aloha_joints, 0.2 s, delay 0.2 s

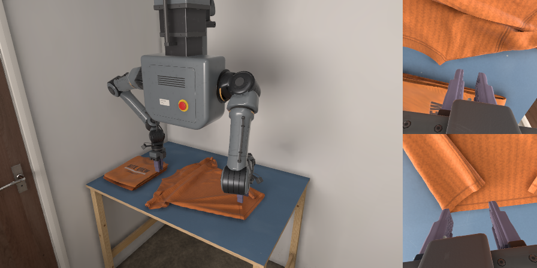R joints -38 12 -13 119 -10 -80 -64, 188 -198 92, 0 0 -100, 100 1 0, 56. L joints 49 75 -119 126 -29 -43 33, 144 324 122, 0 0 -100, -100 -8 0, 20. Torso joints 635. Base. Camera -885 -671 892, 77 52 -37, 55 -83 -1
[0.862, 1.303, -2.078, 2.203, -0.511, -0.747, 0.583, 0.22, -0.662, 0.216, -0.220, 2.081, -0.170, -1.392, -1.110, 0.60, 0.635, 0.000, 0.000, 0.000]

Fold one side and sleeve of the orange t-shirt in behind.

[0.822, 1.241, -2.084, 2.153, -0.460, -0.759, 0.570, 0.22, -0.625, 0.244, -0.256, 2.041, -0.208, -1.376, -1.146, 0.52, 0.635, 0.000, 0.000, 0.000]
